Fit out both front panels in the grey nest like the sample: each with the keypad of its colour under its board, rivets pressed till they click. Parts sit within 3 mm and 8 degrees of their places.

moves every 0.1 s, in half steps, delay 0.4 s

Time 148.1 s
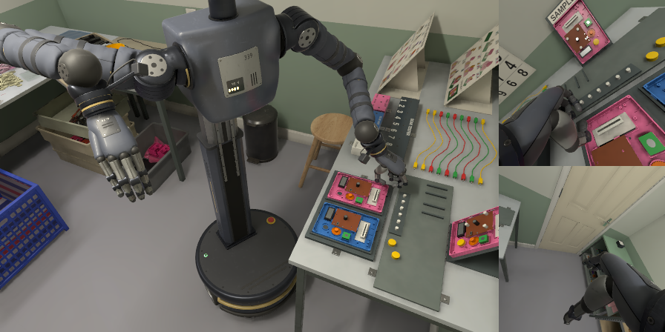C543 R436617375500600500552500414096t515488623i521606624m504606625r487607622l472604602e357572441 L611722453501600499410501544010t518470606i517435608m506456574r490460566l479461559e585653542

L498506501
L498502501
hold
hold
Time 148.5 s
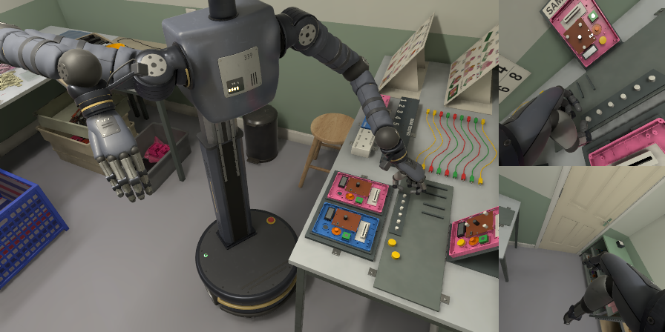C543 R436617375500600500552500414096t515488623i521606624m504606625r487607622l472604602e357572441 L621726449499600500410499544010t518470606i517435608m506456574r490460566l479461560e587654537

hold
L500506500
L500514500
L500520500
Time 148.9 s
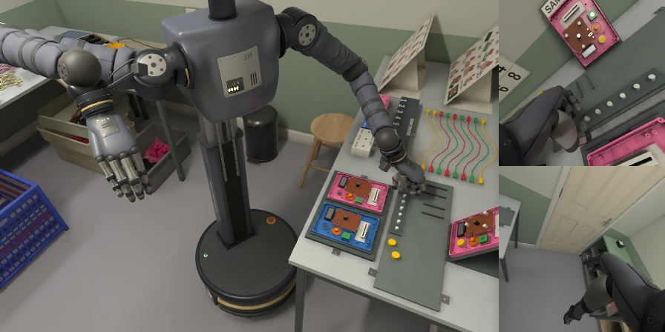C543 R436617375500600500552500414096t515488623i521606624m504606625r487607622l472604602e357572441 L621726449500600500410500544010t518470606i517435608m506456574r490460566l479461560e586655537

L500522500502502499500
L500516500
L500508500500500500500
hold
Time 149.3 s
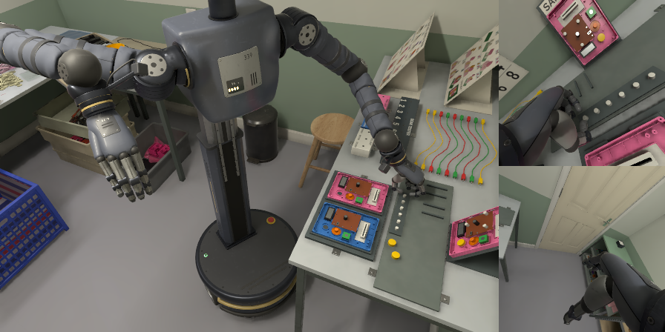C543 R436617375500600500552500414096t515488623i521606624m504606625r487607622l472604602e357572441 L621729449500600500410500544010t518470606i517435608m506456574r490460566l479461560e585656537

hold
Lt500496500i501504500
Lt500495500i501505500
Li501505500
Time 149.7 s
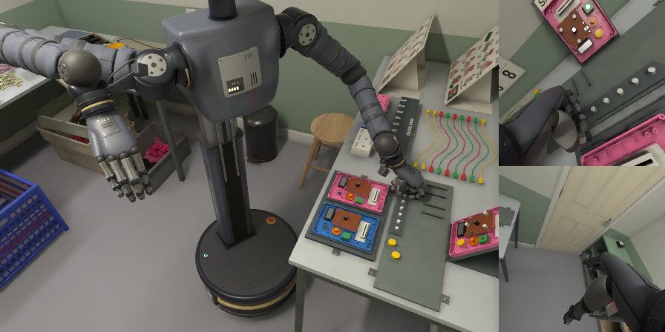C543 R436617375500600500552500414096t515488623i521606624m504606625r487607622l472604602e357572441 L621731449500600501411499545010t518470606i518435608m506456574r490460566l479461560e585657536

Li500505500
Li500505500
Lt499499500i500505500
Lt500502500i500501500
L500502500t500499498i500502498m500500499r500500499l500500499
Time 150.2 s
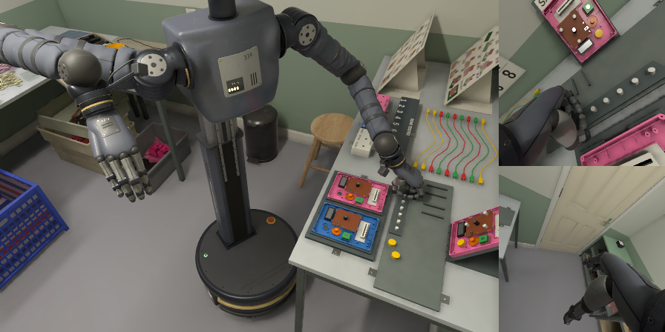C543 R436617375500600500552500414096t515488623i521606624m504606625r487607622l472604602e357572441 L621731449500600501411499545003t518466606i519440608m506456574r490460566l479461560e585657536

Lt501496497i501504497m500500497r500500497l501500497
Lt501494497
L500498500m500500497r500500497l501499497
L500492500t500496499i500504499m500500497r500500497l501500497
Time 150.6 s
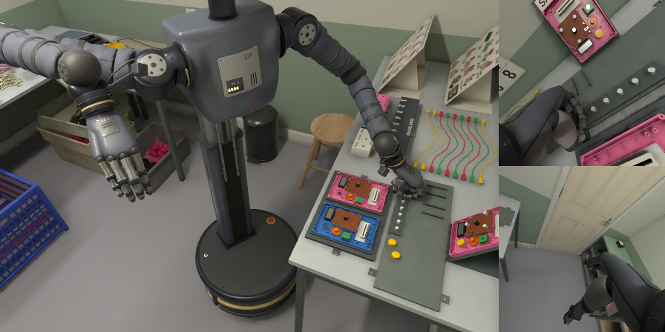C543 R436617375500600500552500414096t515488623i521606624m504606625r487607622l472604602e357572441 L621731449500600501411500545001t517466607i518443608m506456574r490460566l479461560e585657536

L498482501t500498500i500503499m500500497r500500497l500500498
L495466504t500499500i500502499m500500497r500500497l500500498
L484456509m500500497r500499498l500499499
L457462525
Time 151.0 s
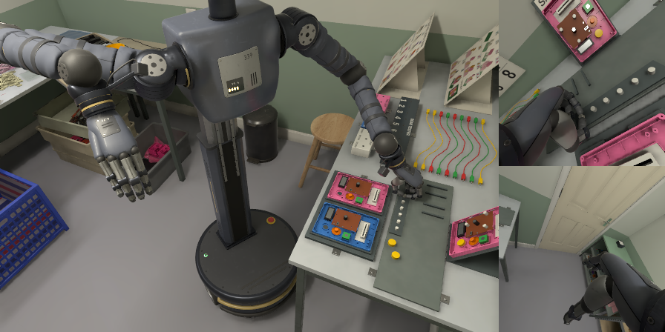C543 R436617375500600500552500414096t515488623i521606624m504606625r487607622l472604602e357572441 L621731449500600501411499545000t518465605i519444607m506456571r490460563l479461556e585657536

L429476542t500498499r500498499l500499500
L415488550e488478551
L411498551t501497499i501503499e485482546
L420508547m500499499r499499499l500499499
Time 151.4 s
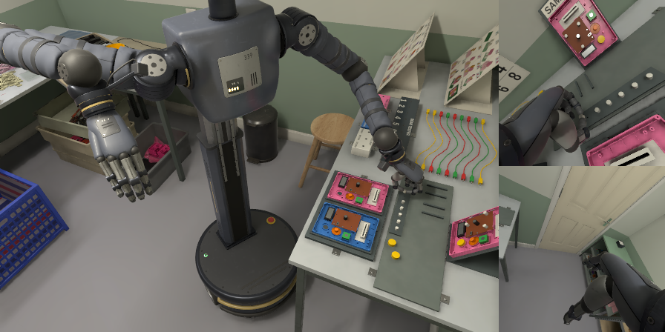C543 R436617375500600500552500414096t515488623i521606624m504606625r487607622l472604602e357572441 L618724451500600501411500545000t518465606i519444608m506456567r490460560l479460554e586653541

L434516538t501496498i501504498m500499498r499499498l500499498
L461518522t500497499m500499498
L485514506t500499500i500502499m500500499r500500499
L500508500m500500501r500501501l500501501
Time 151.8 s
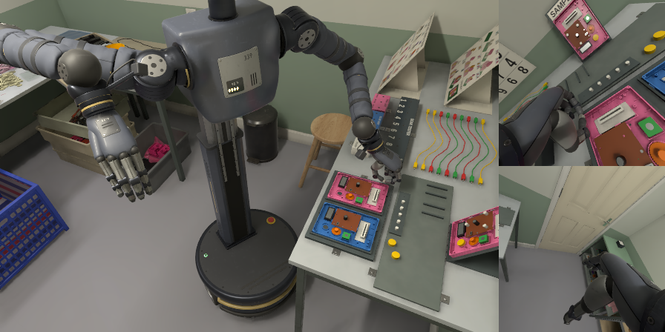C543 R436617375500600500552500414096t515488623i521606624m504606625r487607622l472604602e357572441 L602721460500600500411500545000t518465606i519444608m506456566r490458559l479459554e584649549

L502504499m500501502
Lt500497499i500503499
hold
hold
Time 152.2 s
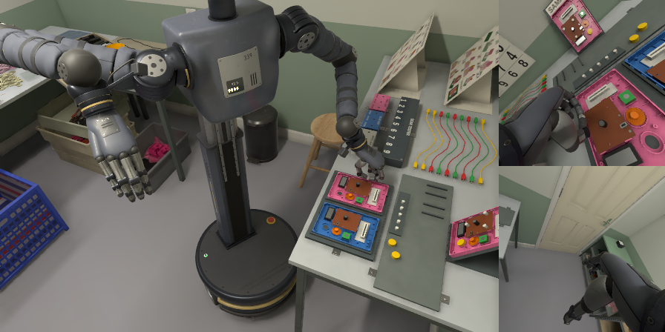C543 R436617375500600500552500414096t515488623i521606624m504606625r487607622l472604602e357572441 L592725466500600501411500545001t518465606i519444608m506455564r490457557l478458552e579650553

L502508499
L502516499
L500516500
L500512500
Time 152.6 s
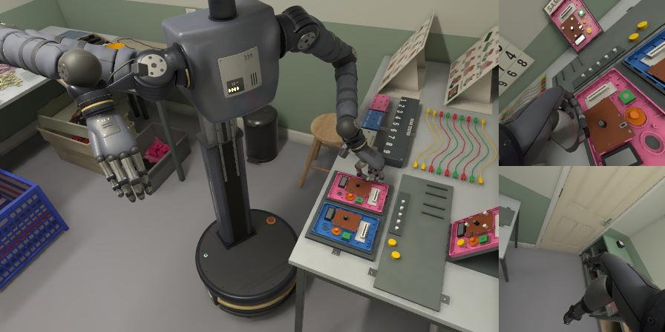C543 R436617375500600500552500414096t515488623i521606624m504606625r487607622l472604602e357572441 L593725466500600501411499545000t518465606i519444608m506456566r490458558l478459553e579650553

L500508500
L500504500
Lm500500501r500500501l501500501
hold
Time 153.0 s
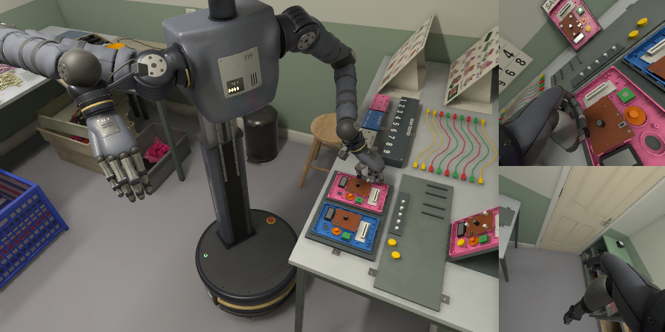C543 R436617375500600500552500414096t515488623i521606624m504606625r487607622l472604602e357572441 L593728466500600501411499545000t518465606i519444608m506456566r490458558l478459553e578652553

hold
Lt500498499i500502499
Lt501500500i500501500m500500499r500500499l500500499
Lt500502500i500498500
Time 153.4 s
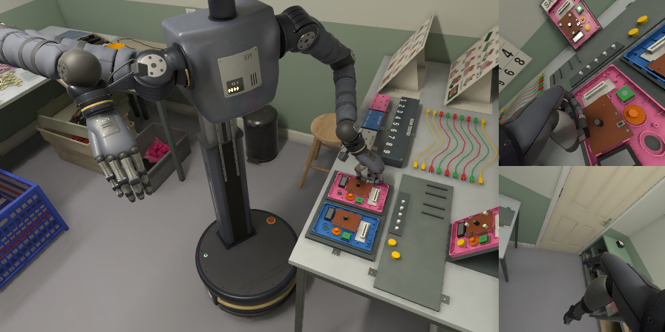C543 R436617375500600500552500414096t515488623i521606624m504606625r487607622l472604602e357572441 L593729466500600501411499545000t518465606i519444608m506456566r490458559l478459553e578652553

Lt500503500i500497500
Lt500504501i500496499
Lt500505501i499493500m500500502r500500502l500500502
Lt500502500m500500505l500501504
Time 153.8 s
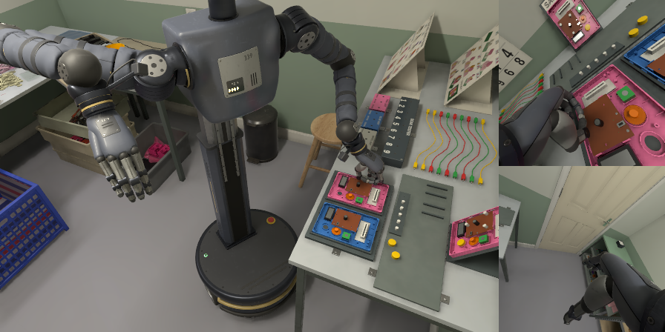C543 R436617375500600500552500414096t515488623i521606624m504606625r487607622l472604602e357572441 L593729466500600501411499545001t518466606i519444608m506456566r490458559l478459553e578652553

Lm500500506
L500494500m500500505r500500502l501501504
L500484500m500500504
L503476495r500500502
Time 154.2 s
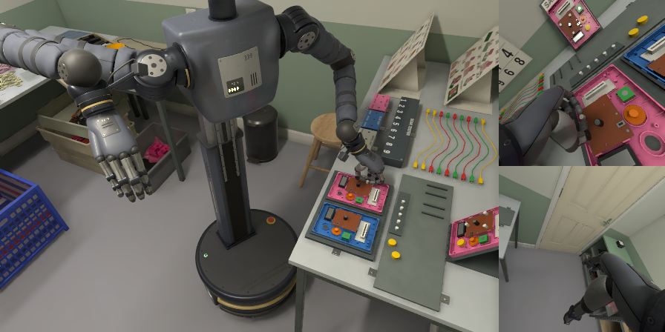C543 R436617375500600500552500414096t515488623i521606624m504606625r487607622l472604602e357572441 L593729466500600501411499545009t518471607i518438608m506456567r490459560l478460554e578652553

L510468485r500500502l500500501
L520470463r500500502
L531484437r500500502e513526452
L539496420e512538434
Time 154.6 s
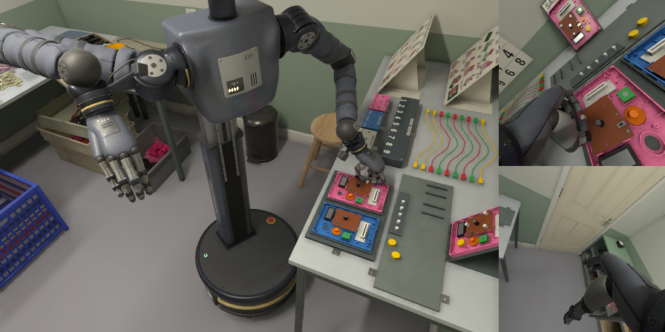C543 R436617375500600500552500414096t515488623i521606624m504606625r487607622l472604602e357572441 L593726465500600501411499545010t518471607i518436608m506457573r490459562l479461558e579651553

L543498414r500501501
L543500412r500501501
L543500412
L537508422
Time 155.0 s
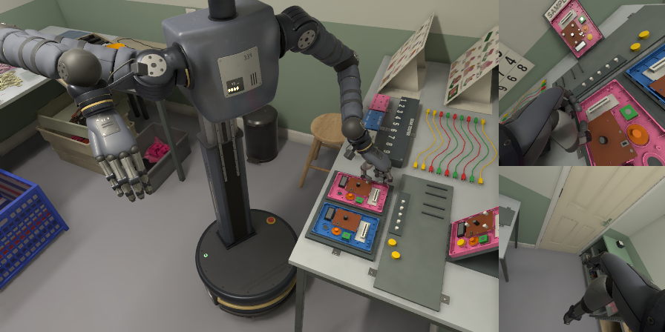C543 R436617375500600500552500414096t515488623i521606624m504606625r487607622l472604602e357572441 L598722455500600501411500545010t518471607i518436608m506457574r490459564l478461559e582656543

L530522439
L520526461
L508518485
L500508500
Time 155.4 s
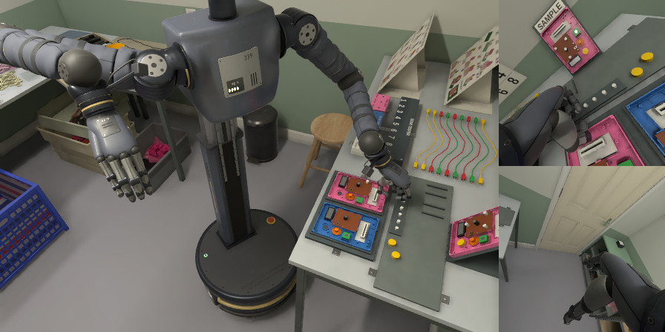C543 R436617375500600500552500414096t515488623i521606624m504606625r487607622l472604602e357572441 L606722438500600501411499545010t518471607i518436608m506457574r490460565l478461559e582662530

L499502502
hold
hold
hold
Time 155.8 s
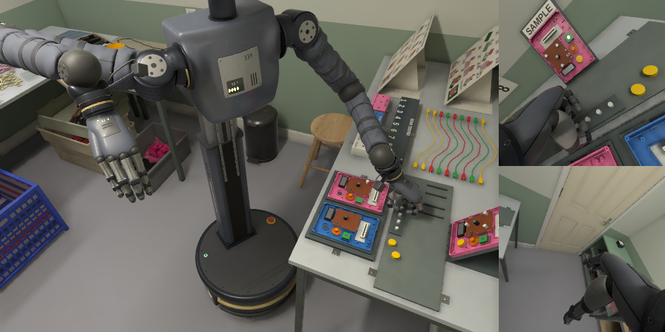C543 R436617375500600500552500414096t515488623i521606624m504606625r487607622l472604602e357572441 L611726429499600501411499545010t518471607i518436608m506457574r490460566l478461559e581666520

hold
hold
hold
L500506500
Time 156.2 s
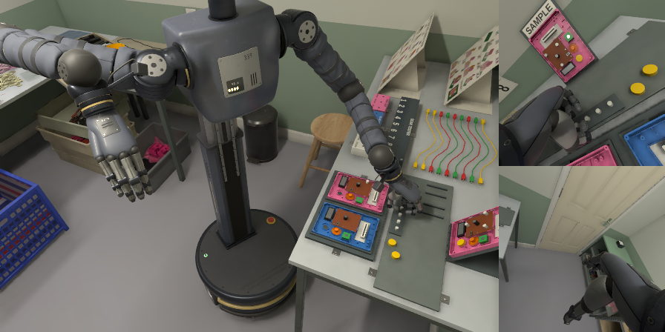C543 R436617375500600500552500414096t515488623i521606624m504606625r487607622l472604602e357572441 L611727429500600501411499545010t518471607i518436608m506457574r490460566l478461559e581666520

L500514500498498501500
L500522500
L500522500
L498516501e501500498
L500508500
L502502499
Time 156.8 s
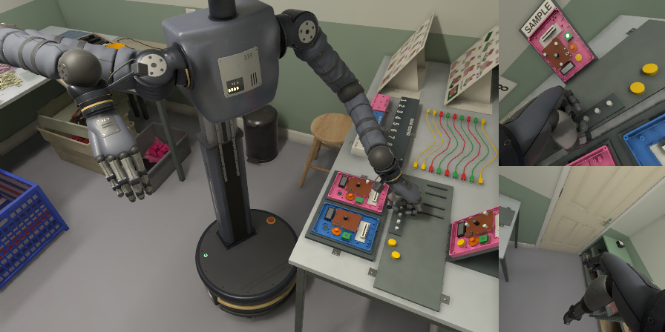C543 R436617375500600500552500414096t515488623i521606624m504606625r487607622l472604602e357572441 L611728429500600500410499544010t518471607i518436608m506457574r490460566l478461559e580667520

hold
hold
Lt500495500i501505500
hold
